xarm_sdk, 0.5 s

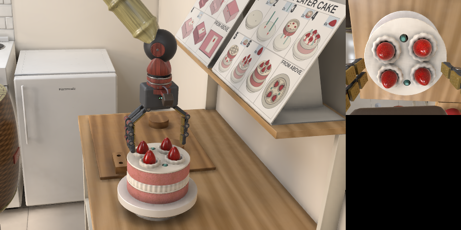R 610 -119 1066, 0 0 -100, 97 26 0, 132. Base. Camera 551 -1205 1611, 8 92 -38, 100 -7 4
arm.set_servo_cartesian([609.6, -119.1, 1066.4, 179.9, 0.1, 105.2])
arm.set_gripper_position(850)
base.move(0.0, 0.0, 0.0)

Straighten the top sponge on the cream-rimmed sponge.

arm.set_servo_cartesian([609.5, -120.7, 1047.7, 179.7, 0.3, 106.8])
